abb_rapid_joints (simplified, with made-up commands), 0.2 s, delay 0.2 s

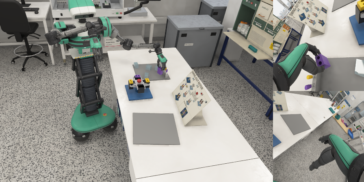R joints 106 23 -77 80 -110 91 -125, 556 -43 455, 0 0 -100, 100 0 0, 96, tips 15 -12 123, 21 106 124, 4 106 125, -13 107 122, -28 104 102. L joints 9 43 30 78 45 -73 -20, 436 620 124, 0 0 -100, -98 -20 0, 42, tips 15 -16 124, 24 -72 125, 7 -73 125, -9 -40 59, -21 -40 53. Torso joints 415. Base. Camera 1930 -483 1245, -69 39 -61, 46 89 5
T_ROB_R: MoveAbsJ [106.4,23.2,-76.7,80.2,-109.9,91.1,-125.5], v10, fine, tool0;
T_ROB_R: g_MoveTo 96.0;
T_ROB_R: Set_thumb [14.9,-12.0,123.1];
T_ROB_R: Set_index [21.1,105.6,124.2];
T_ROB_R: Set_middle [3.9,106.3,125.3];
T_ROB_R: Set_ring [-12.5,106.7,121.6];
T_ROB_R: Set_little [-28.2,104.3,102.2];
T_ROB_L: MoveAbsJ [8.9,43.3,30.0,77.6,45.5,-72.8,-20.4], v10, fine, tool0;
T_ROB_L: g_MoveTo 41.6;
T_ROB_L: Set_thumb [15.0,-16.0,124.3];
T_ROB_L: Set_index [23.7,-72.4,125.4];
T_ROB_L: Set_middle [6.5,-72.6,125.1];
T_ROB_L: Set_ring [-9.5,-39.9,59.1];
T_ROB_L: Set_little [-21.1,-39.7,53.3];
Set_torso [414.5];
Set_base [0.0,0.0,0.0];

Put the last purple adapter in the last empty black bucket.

T_ROB_R: MoveAbsJ [106.4,23.3,-76.7,80.3,-109.9,91.1,-125.5], v10, fine, tool0;
T_ROB_L: MoveAbsJ [21.6,40.6,15.8,81.6,28.2,-77.0,6.0], v300, fine, tool0;
T_ROB_L: g_MoveTo 26.6;
T_ROB_L: Set_thumb [16.1,-34.1,121.3];
T_ROB_L: Set_index [22.7,-63.2,123.1];
T_ROB_L: Set_middle [6.2,-63.2,122.3];
T_ROB_L: Set_ring [-10.4,-41.6,56.5];
T_ROB_L: Set_little [-21.0,-40.5,52.0];
Set_base [-0.1,0.1,0.0];
